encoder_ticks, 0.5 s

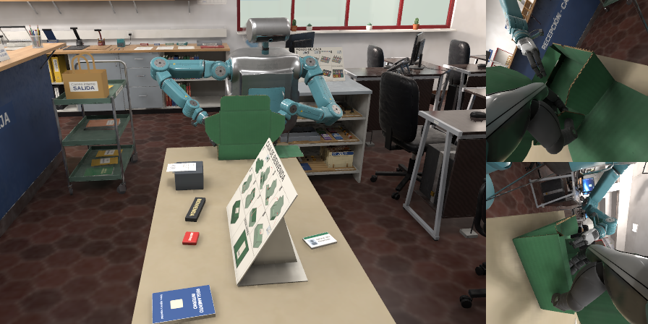R joints 18 97 -44 130 -20 9 37, 403 -280 65, 63 11 -77, 0 99 14, 58, tips 15 16 124, 18 94 124, 3 86 125. L joints 56 16 -63 108 52 -70 -30, 431 -58 29, 28 -3 -96, 13 99 0, 0, tips 17 -35 106, 20 -49 107, 6 -48 66. Torso joints 230. Base. Camera 2173 -488 715, -91 16 -39, 18 98 0
2253,3155,1545,3529,1820,2154,2466,58,15,16,124,18,94,124,3,86,125,2680,2233,1329,3272,2636,1252,1708,0,17,-35,106,20,-49,107,6,-48,66,230,0,0,2048

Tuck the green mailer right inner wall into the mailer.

2270,3156,1558,3507,1844,2236,2480,63,15,9,125,21,88,125,4,86,125,2682,2233,1332,3264,2647,1253,1701,0,20,-55,94,23,-34,95,7,-46,67,230,0,0,2048
